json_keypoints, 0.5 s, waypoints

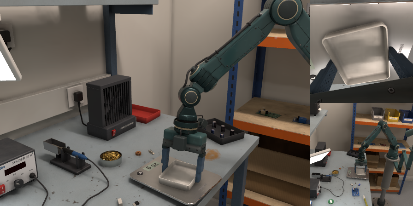R 385 296 35, -2 17 -99, -99 -13 0, 90. Camera 13 953 491, 55 -78 -32, -82 -58 0
{"arm": {"points": [387.2, 275.6, 153.4, 439.6, 302.9, 35.4, 330.7, 289.1, 34.9]}}

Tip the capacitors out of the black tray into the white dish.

{"arm": {"points": [387.5, 275.2, 153.2, 449.9, 303.7, 35.3, 321.2, 287.6, 34.7]}}
